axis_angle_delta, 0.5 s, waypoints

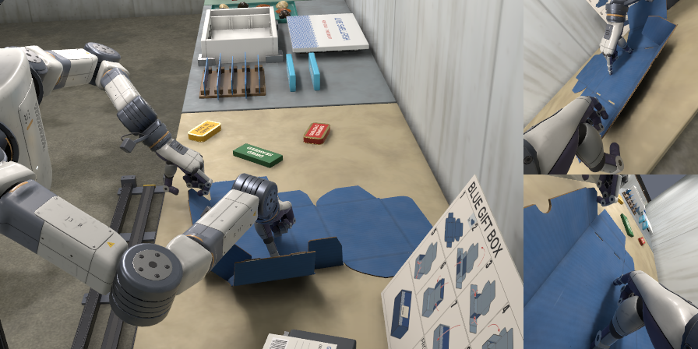R 580 -35 11, 27 -3 -96, 14 99 1, 76, tips 15 -15 122, 15 108 123, 6 44 74, -10 40 66, -22 39 59. L 402 165 41, 3 -1 -100, -92 40 -4, 29, tips 16 -16 107, 16 -77 107, 6 -44 74, -10 -40 66, -22 -39 59. Base. Camera 419 -1236 843, 10 87 -48, 99 -13 -4

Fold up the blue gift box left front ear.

right position: -0.2 -0.4 -2.5; rotation: -0.31 0.91 0.28 1.5; gripper: 6.1; thumb: 0.9 2.5 0.5; index: 0.6 -1.7 0.5; middle: 0.1 0.0 0.0; ring: 0.0 0.0 0.0; little: 0.0 0.1 0.0
left position: 3.7 0.2 -2.5; rotation: -0.37 -0.79 0.49 6.8; gripper: 3.0; thumb: 0.0 0.0 0.0; index: 0.0 0.0 0.0; middle: 0.0 0.0 0.0; ring: 0.0 0.0 0.0; little: 0.0 0.0 0.0
